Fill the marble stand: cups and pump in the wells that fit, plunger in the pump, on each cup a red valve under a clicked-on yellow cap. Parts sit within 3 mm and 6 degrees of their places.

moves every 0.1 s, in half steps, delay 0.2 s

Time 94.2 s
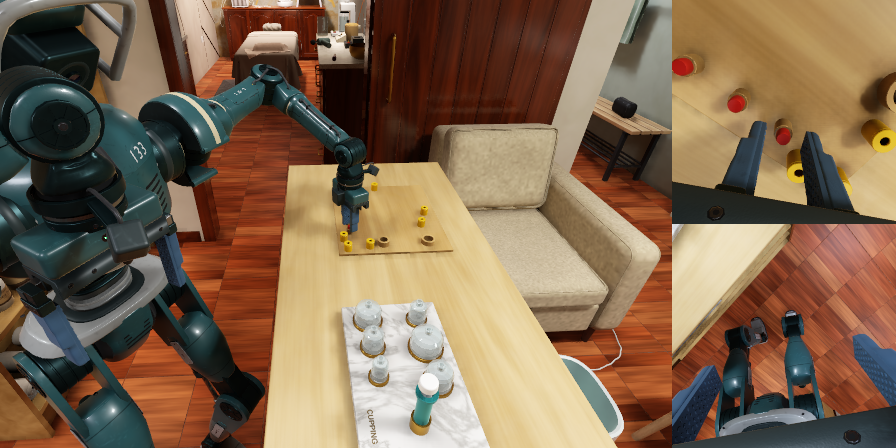C535 R445580322500600500452501412110e392542271 L511652467502600501548500412030e455570510

hold
L500500500500500500496
hold
L500496500
L500474500
L501454496e487504506
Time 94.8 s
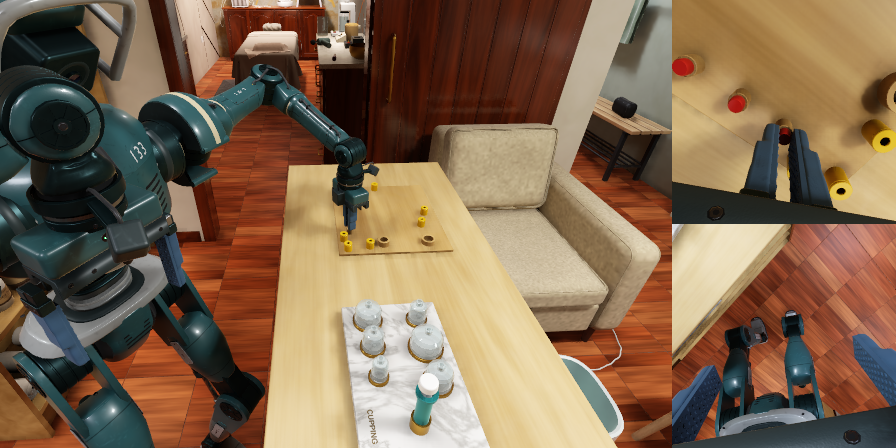C535 R445580322500600500452501412110e392542271 L511652467502600501548500412010e455570510

L508452473501502498500e502510501
L516460446501508498500
L522470421502516501500
L526476403500524500500
L530482394500528500500
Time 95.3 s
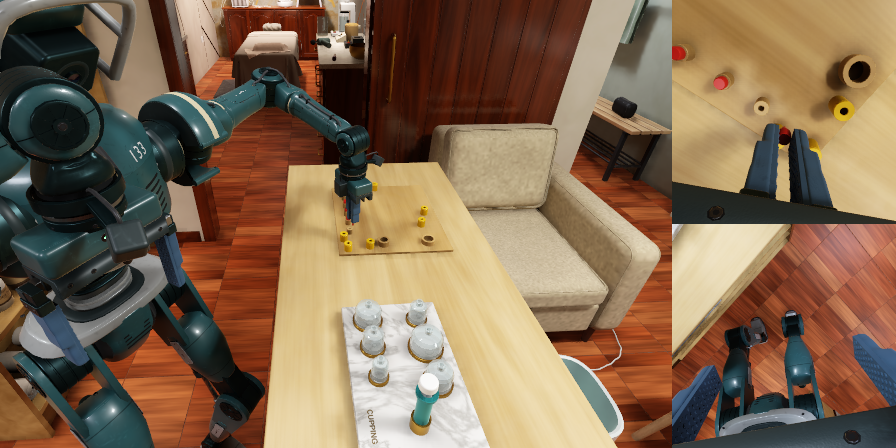C535 R445580322500600500452501412110e392542271 L514640457503600502542500409010e460573508

L530484394500528500500
L530486394500528500500
L530486394500528500500
L529486396501528498500e570522424
L529486396501528498500e566512416
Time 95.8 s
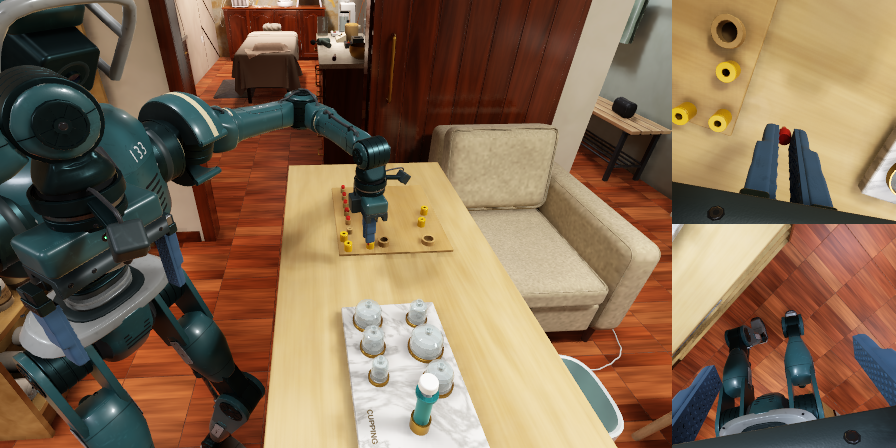C535 R445580322500600500452501412110e392542271 L521637430502600501519500402010e478581496

L529486396500528500500
L530484394498528499500
L530484394499528497500
L529486396501528498500
L529488396500528500500
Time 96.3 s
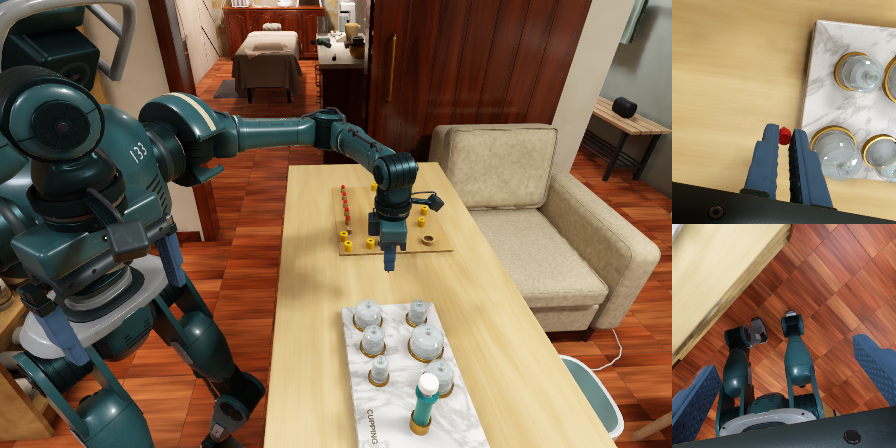C535 R445580322500600500452501412110e392543271 L530632398503600500490500401010e498586466

L530488394500528500500
L530490394501528498500
L529494396499526497500
L530500400499522497500
L529506408499516497500
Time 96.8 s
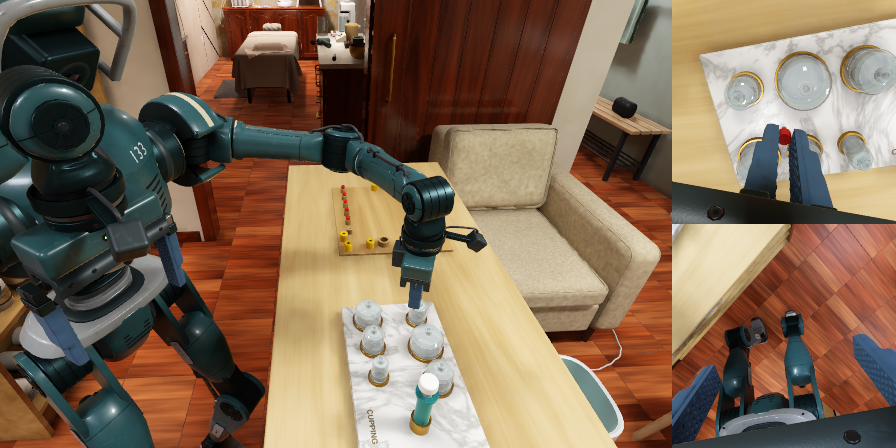C535 R445580322500600500452501412110e392543271 L537630372502600500466500406010e504585442

L523512423499508497500
L518516441
L514516463
L507516481
L503510493
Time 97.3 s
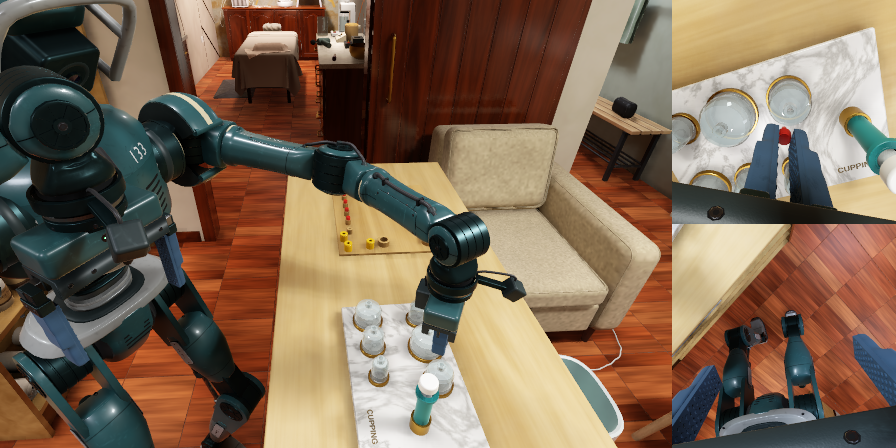C535 R445580322500600500452501412110e392543271 L543633350502600499457500410010e500583413

hold
L500500500
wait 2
L506506502
L507510503
L506512502
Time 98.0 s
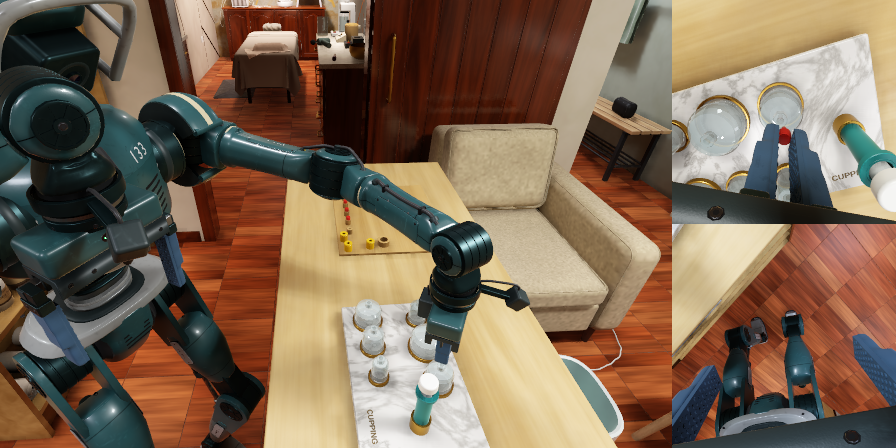C535 R445580322500600500452501412110e392543271 L543634349503600499458500409010e499584412

L502512501
L500514500
L500514500
L500508500
L500502500
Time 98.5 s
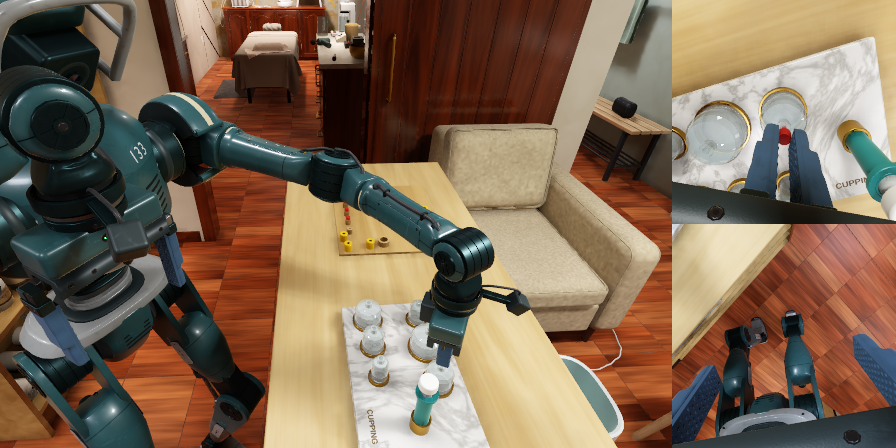C535 R445580322500600500452501412110e392543271 L544638350503600499458500409010e499585411

hold
hold
L500506500e501496498
L500512500e500498500
L500510500
L500506500500500500514
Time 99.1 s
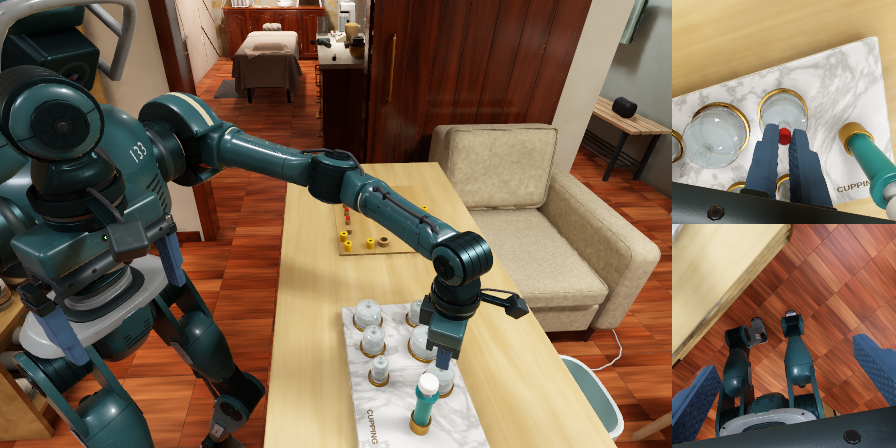C535 R445580322500600500452501412110e392542271 L544639350502600499458500409010e499585411

hold
hold
hold
L500496500
L500488500
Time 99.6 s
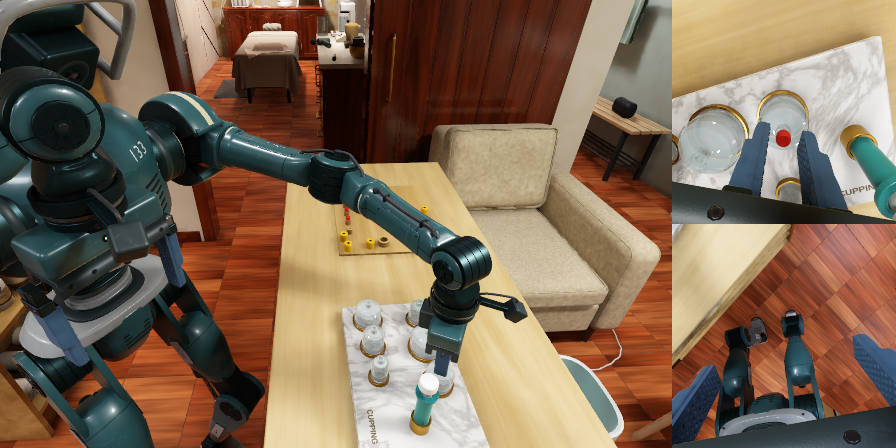C535 R445580322500600500452501412110e392542271 L544641350503600499458500409024e499586411

L499480504500500500513
L494474526500498500500
L489472551500492500500
L485480578500484500500
L481490595499480502500
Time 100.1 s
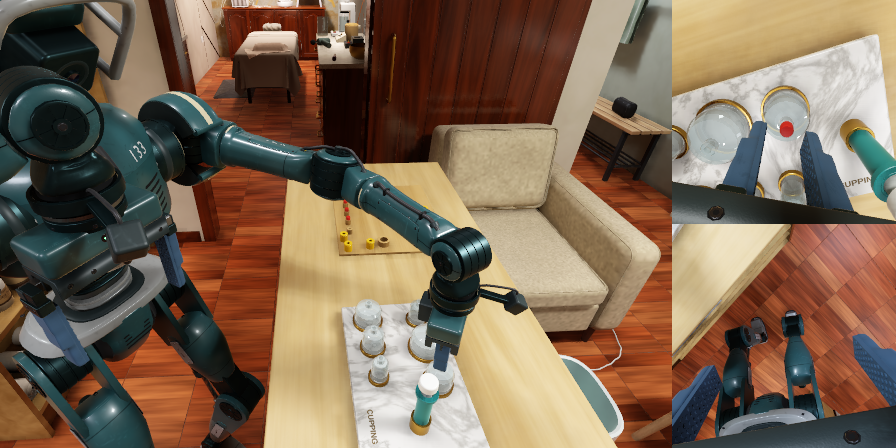C535 R445580322500600501452501412110e392542271 L543637352503600499458500409034e500585415

L478498603499476502500
L477504605499476502500e498508611
L478510603499476502500e491502608
L478514603499474502500
L478516603500474500500
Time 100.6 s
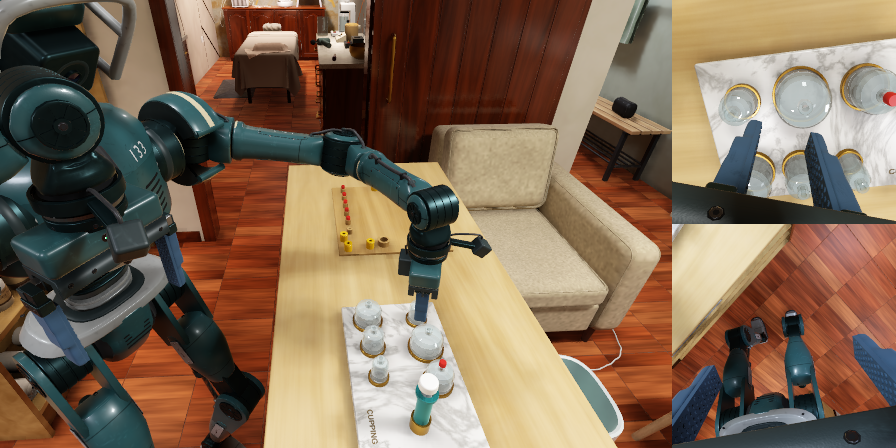C535 R445580322500600501452501412110e392542271 L539633377504600499476500403037e503587444

L480516604500476500500
L480516604501476503500
L480516604501476503500
L479516601500476500500
L479516601500476500500
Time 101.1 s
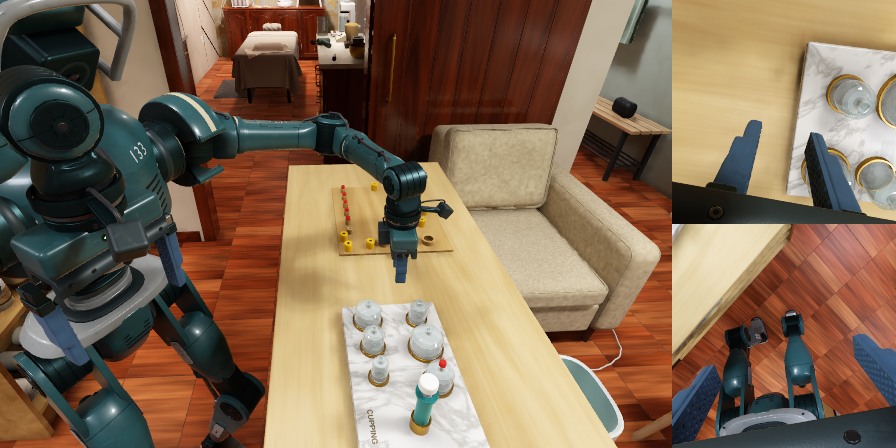C535 R445580322500600501452501412110e392543271 L533637405504600500499500400037e496587471

L480516602499476502500
L480516602499476502500
L481518595500480500500
L482520587500486500500
L484520571
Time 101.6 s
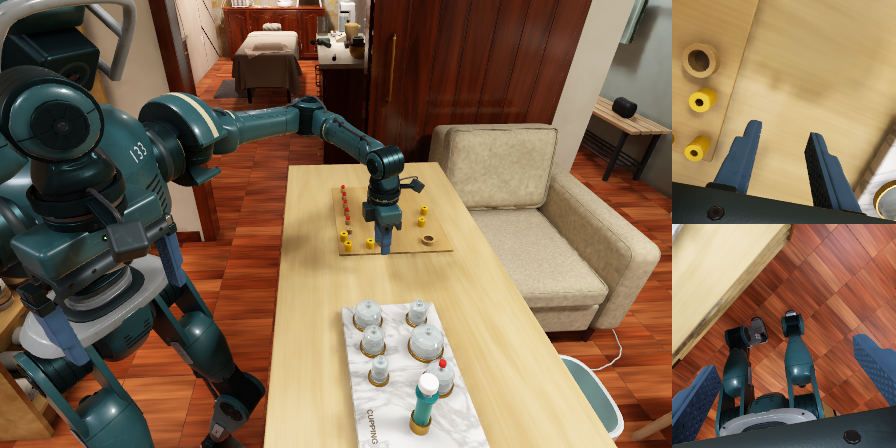C535 R445580322500600501452501412110e392543271 L527642436504600501524500403037e477582496

L488520553
L493518534
L497516518502498501500
L499510508
L499504502500500500500
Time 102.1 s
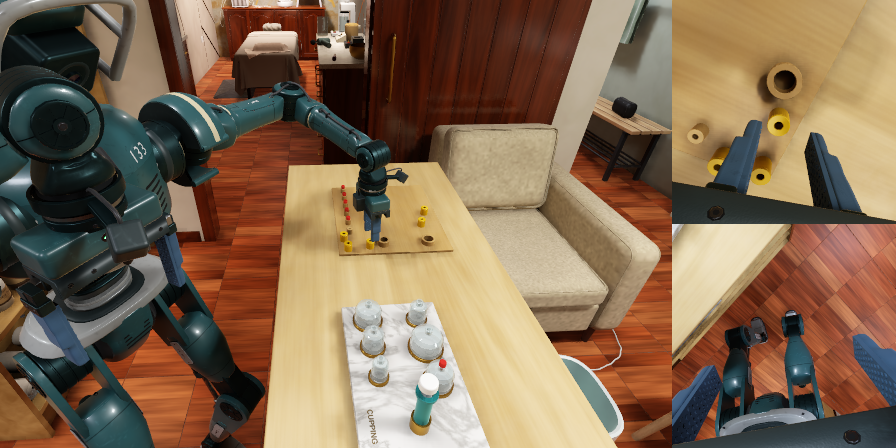C535 R445580322500600500452501412110e392543271 L524647451504600501528500404037e470578503

hold
hold
hold
L501506498
L500516496
L499524497
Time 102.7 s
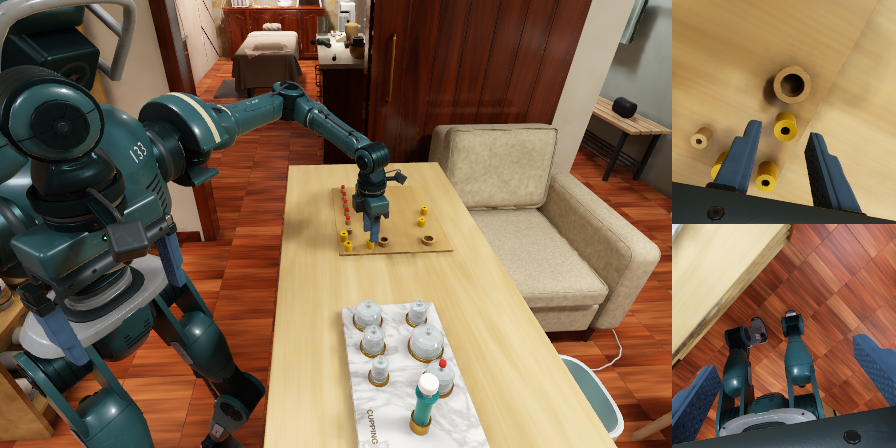C535 R445580322500600500452501412110e392543271 L524648452504600501529500404037e469578503

L500528500
L500524500
L500518500
L500510500
hold
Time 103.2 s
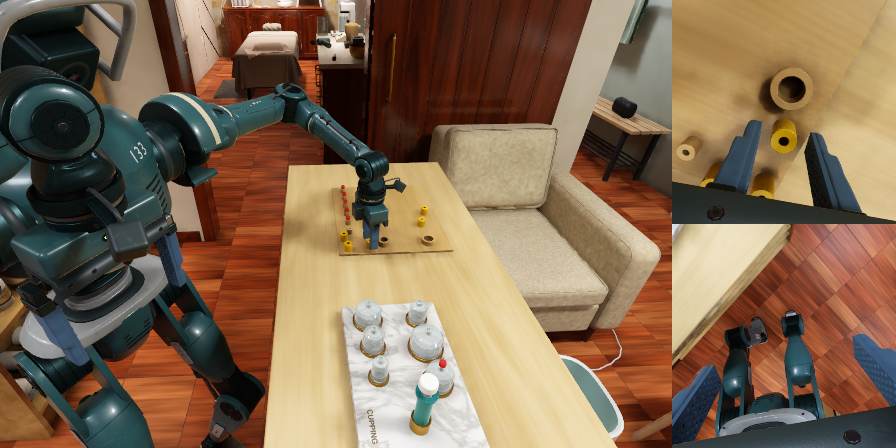C535 R445580322500600500452501412110e392543271 L524654451504600501529500404037e471580502

hold
L500500500500500500473
hold
hold
hold
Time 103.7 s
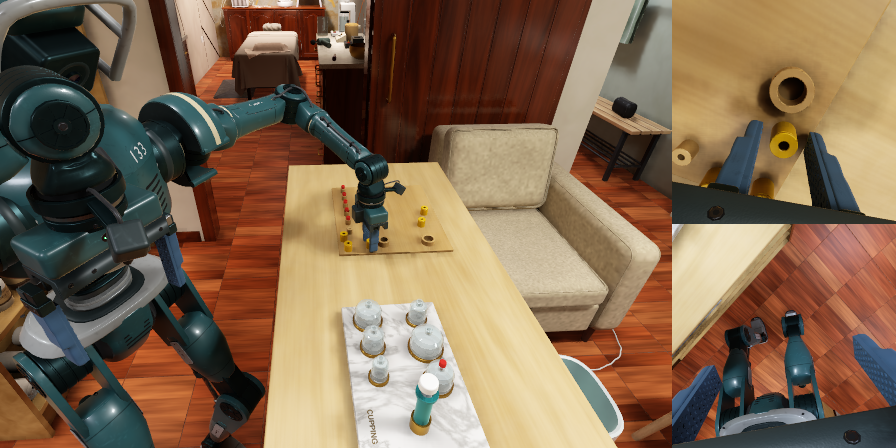C535 R445580322500600500452501412110e392543271 L524655451504600501529500404031e471580502

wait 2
L500498500
L500492500
L501482496
L506472474501504498500
L510468450499508497500
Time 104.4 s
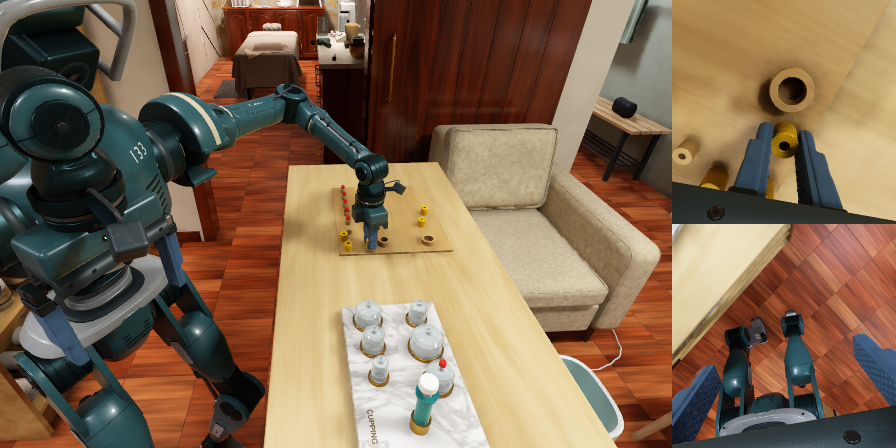C535 R445580322500600500452501412110e392543271 L524655451504600501529500404020e471580502

L516468425498514493500
L519472406500520489500e547516460
L521474399501524487500
L521474399499524487500
L520474398498524489500
